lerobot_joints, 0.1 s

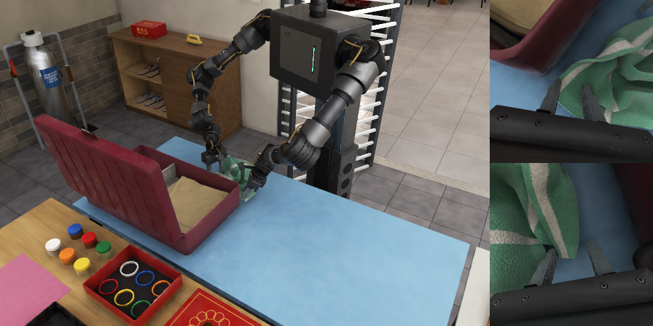R joints 48 32 -90 89 -64 -34 47, 402 -231 21, 0 0 -100, 100 2 0, 50. L joints 56 7 -124 91 -17 -47 102, 384 -26 23, 34 -35 -87, -72 -69 -1, 34. Torso joints 935. Base. Camera 1120 1038 1104, -47 -67 -58, -81 59 -3
{"right_j1.pos": 48.0, "right_j2.pos": 32.4, "right_j3.pos": -90.0, "right_j4.pos": 89.3, "right_j5.pos": -63.6, "right_j6.pos": -34.3, "right_j7.pos": 47.4, "right_grip.pos": 46, "left_j1.pos": 55.8, "left_j2.pos": 7.3, "left_j3.pos": -123.9, "left_j4.pos": 91.1, "left_j5.pos": -16.7, "left_j6.pos": -47.2, "left_j7.pos": 102.4, "left_grip.pos": 31, "t1.pos": 935.2, "forward.pos": 0.0, "left.pos": 0.0, "turn_left.pos": 0.0}

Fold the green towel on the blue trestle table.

{"right_j1.pos": 47.9, "right_j2.pos": 32.3, "right_j3.pos": -90.1, "right_j4.pos": 88.9, "right_j5.pos": -63.3, "right_j6.pos": -34.3, "right_j7.pos": 47.0, "right_grip.pos": 46, "left_j1.pos": 55.6, "left_j2.pos": 7.2, "left_j3.pos": -124.0, "left_j4.pos": 90.6, "left_j5.pos": -16.3, "left_j6.pos": -47.0, "left_j7.pos": 102.2, "left_grip.pos": 31, "t1.pos": 935.2, "forward.pos": 0.0, "left.pos": 0.0, "turn_left.pos": 0.0}
